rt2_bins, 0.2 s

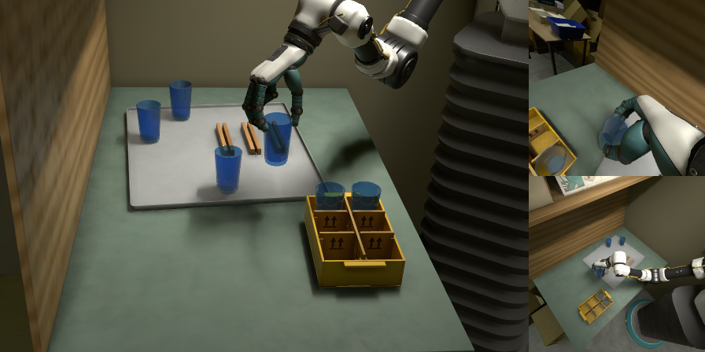R 565 -330 198, 15 21 -97, 80 -60 0, 46, tips 16 14 125, 24 75 126, 6 76 125, -10 43 56, -22 42 51. Base. Camera 1608 221 756, -76 -42 -50, -50 86 4

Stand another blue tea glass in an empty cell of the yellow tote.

0 140 165 128 128 128 142 172 128 128 128 128 128 128 128 128 128 128 128 128 128 128 128 128 128 128
